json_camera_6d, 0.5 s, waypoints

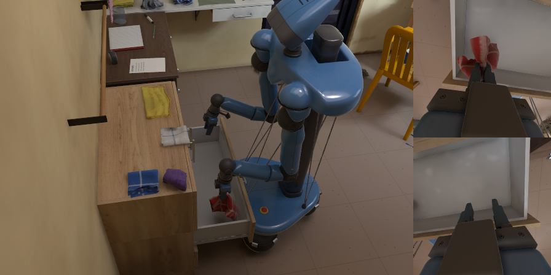R 6 -44 2259, -24 72 65, -18 -69 70, 45. L 79 291 1930, -7 71 70, -17 -70 69, 12. Base. Camera 2124, 1 -71 -71
{"right": {"position": [0.006, -0.044, 2.259], "rotation": [-0.955, -0.052, -0.292, -0.177, -0.690, 0.702], "gripper": 0.045}, "left": {"position": [0.079, 0.291, 1.930], "rotation": [-0.982, 0.076, -0.170, -0.174, -0.699, 0.694], "gripper": 0.012}, "base": [0.000, 0.000, 0.000]}

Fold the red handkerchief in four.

{"right": {"position": [0.005, -0.034, 2.269], "rotation": [-0.955, -0.053, -0.292, -0.177, -0.690, 0.702], "gripper": 0.045}, "left": {"position": [0.079, 0.301, 1.940], "rotation": [-0.982, 0.076, -0.170, -0.174, -0.699, 0.694], "gripper": 0.006}, "base": [0.000, 0.000, 0.000]}
